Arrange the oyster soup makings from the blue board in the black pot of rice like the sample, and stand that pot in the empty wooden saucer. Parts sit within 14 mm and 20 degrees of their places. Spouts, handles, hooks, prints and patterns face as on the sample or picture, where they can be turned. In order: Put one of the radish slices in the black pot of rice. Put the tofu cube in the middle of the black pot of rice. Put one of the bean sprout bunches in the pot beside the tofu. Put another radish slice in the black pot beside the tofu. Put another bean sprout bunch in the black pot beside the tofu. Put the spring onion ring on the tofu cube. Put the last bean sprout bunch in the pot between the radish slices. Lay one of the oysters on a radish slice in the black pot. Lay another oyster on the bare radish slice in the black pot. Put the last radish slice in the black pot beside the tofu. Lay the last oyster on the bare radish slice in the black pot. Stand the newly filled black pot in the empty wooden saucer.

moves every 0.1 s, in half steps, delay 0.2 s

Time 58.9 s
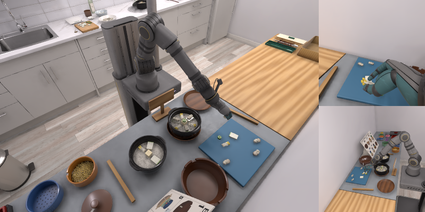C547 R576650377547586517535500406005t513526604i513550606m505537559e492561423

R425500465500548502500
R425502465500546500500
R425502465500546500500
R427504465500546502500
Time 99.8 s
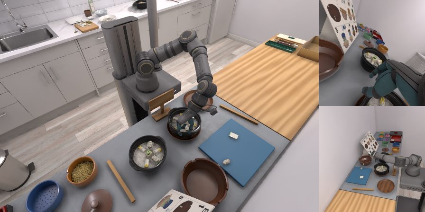C547 R527651356507596474404499471017t512519604i513560605m506537562e537591454

R617510515506462501500
R617510515504462501500
R615510516504462501500
R615510516504462501500
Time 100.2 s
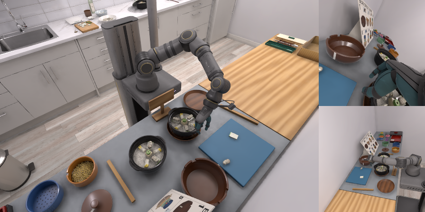C547 R548653359511597480413499450017t512519604i513560605m506537562e538592456

R615512516504462503500
R613524514504462503500
R608536512504464503500
R586552507504474501500
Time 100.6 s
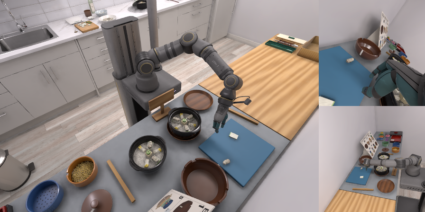C547 R568655362513598485427499431017t512519604i513560605m506537562e539595455

R563558502502484500500
R534546498
hold
hold
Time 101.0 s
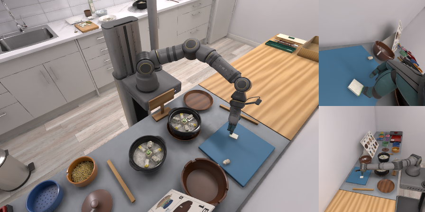C547 R584663364513599489440499420017t512519604i513560605m506537562e541602450

hold
hold
R500512498t501494500i500505500
R501526496
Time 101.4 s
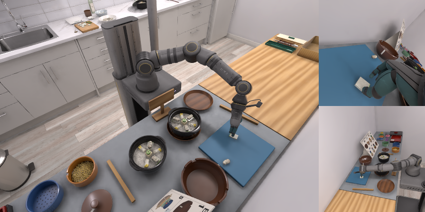C547 R586666364514598489441500419017t512519604i513560605m506537562e542604449

R503532496
R503528496i500502500
R502518498t500499500
hold
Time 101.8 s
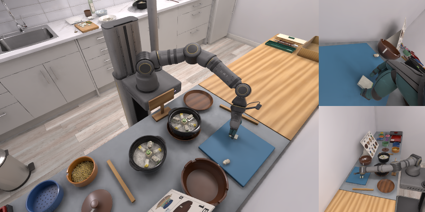C547 R587670363514598489441500419024t513514604i513565605m506537562e542606448

R498502498
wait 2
Rt500505500i500495500
hold
Rt500505500i500495500
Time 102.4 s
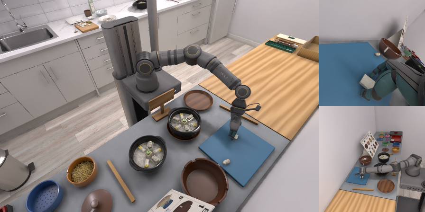C547 R587672363514598489441500419025t513513604i513565605m506537562e542607447

Rt500504500i500494500
Rt500504500i500495500
Rt500504500i500494500
Rt499504500i500494500
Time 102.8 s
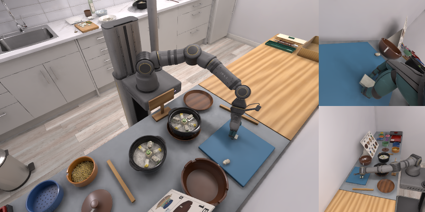C547 R587672363514598489441500419018t513518604i513560605m506537562e542607447

Rt500502499i501496499
R498490498t500502499m500500498
R498472498t500503499e497492508
R490444497500496500500i500498499m500500497
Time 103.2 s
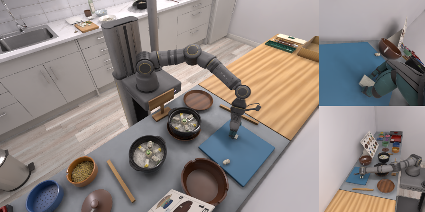C547 R587672363514598489441500419014t513520605i513556606m506537562e542607447

R475420493500490500500
R448414486500484500500
R412430477500478500500
R387454470502472500500
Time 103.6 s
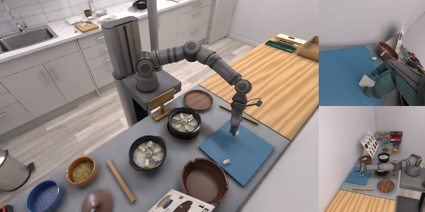C547 R586664363514598490443500418014t513519604i513556605m506537559e542603449

R373474468500470500500
R367486467500470502500
R365490467500470502500
R365492467500470502500
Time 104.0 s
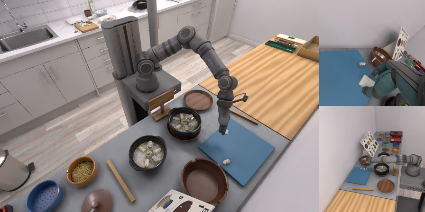C547 R569654358516598492456500410014t513520604i513556605m506537559e535587454

R365492467500470500500
R367492467500470500500
R367492467500470502500
R373492468500470502500
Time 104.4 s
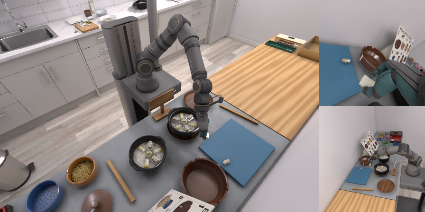C547 R546652353517598495473500404014t513520604i513556605m506537559e523571448

R381492469500472500500
R390490472500474500500t501503500
R394488471500476500500e396480463
R394488471500476500500e416490472
